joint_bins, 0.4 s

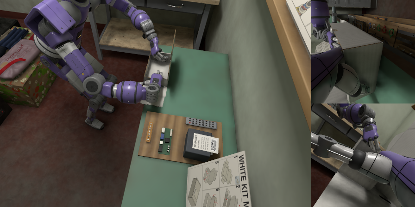R joints 74 16 -33 59 97 -83 -87, 529 -15 746, -7 46 -88, -17 87 47, 89, tips 122 2 32, 20 104 124, 5 107 125, -12 107 121. L joints 42 49 -28 124 36 -47 -58, 518 172 792, 78 19 -59, -11 98 16, 8, tips 14 -33 125, 21 -57 125, 4 -55 125, -12 -52 121. Torso joints 341. Base. Camera 792 -788 1674, -18 56 -81, 93 37 5

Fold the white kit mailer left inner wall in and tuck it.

128 128 128 128 128 128 128 196 128 128 128 128 128 128 128 128 128 128 128 128 128 127 127 126 127 130 127 0 128 128 128 128 128 128 128 128 128 128 128 128 128 128 128 128
